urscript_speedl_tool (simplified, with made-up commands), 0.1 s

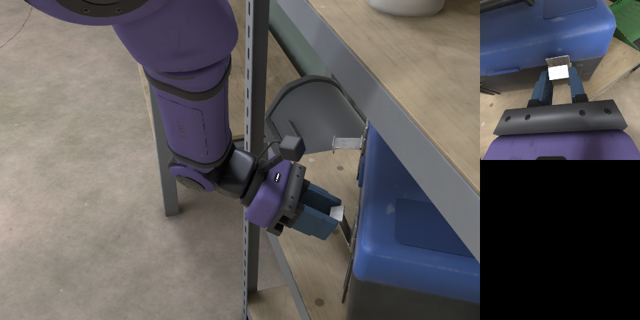R 121 513 487, 90 36 -23, -25 0 -97, 30. Camera 1170, 0 64 76, 100 0 0

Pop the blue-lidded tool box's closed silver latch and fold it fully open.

speedl(in_tool([-0.040, 0.003, -0.022, 0.02, 0.26, 0.05]), a=5)
rq_move(254)
